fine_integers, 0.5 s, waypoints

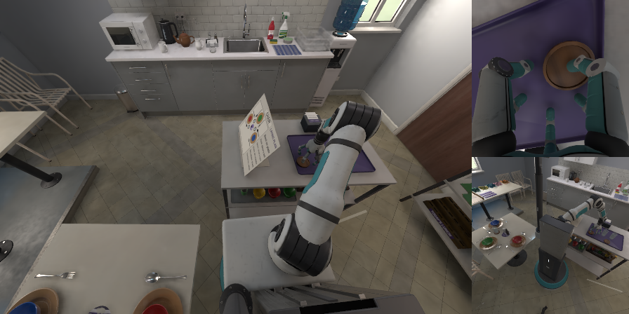R 569 -341 125, 0 1 -100, 96 29 0, 94, tips 0 -56 147, 53 -17 146, 32 44 146, -32 44 147, -52 -17 146. Base. Head -5 54. Camera 15 178 947, 58 -5 -81, -9 -100 0
56883,-34114,12502,-18749,-25144,-51,9405,0,-5557,14669,5250,-1690,14617,3232,4438,14638,-3199,4426,14652,-5166,-1662,14633,0,0,0,-866,9425

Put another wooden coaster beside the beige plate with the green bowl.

56086,-35489,13109,-18768,-25169,-15,9472,0,-5532,14668,5250,-1690,14717,3215,4440,14654,-3212,4487,14670,-5167,-1651,14624,3,5,-1,-875,9424
